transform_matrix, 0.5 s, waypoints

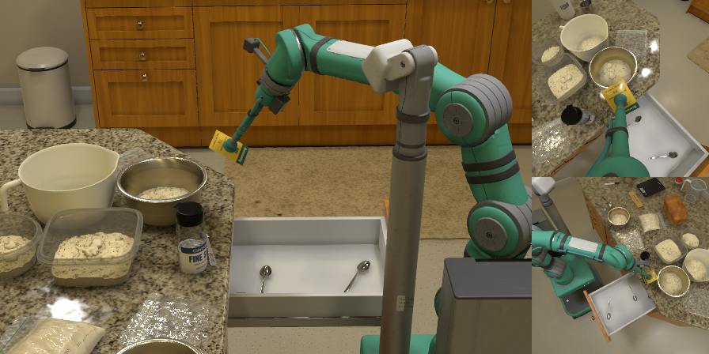R 436 465 360, 28 47 -84, 86 -51 -1, 0. Camera -1239 368 1262, 86 1 -50, 0 -100 -1
matrix: 0.433 0.857 0.278 0.436 0.716 -0.515 0.472 0.465 0.547 -0.006 -0.837 0.360; gripper: 0.000

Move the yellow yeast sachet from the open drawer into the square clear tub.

matrix: 0.394 0.893 0.217 0.384 0.763 -0.450 0.464 0.579 0.512 -0.017 -0.859 0.364
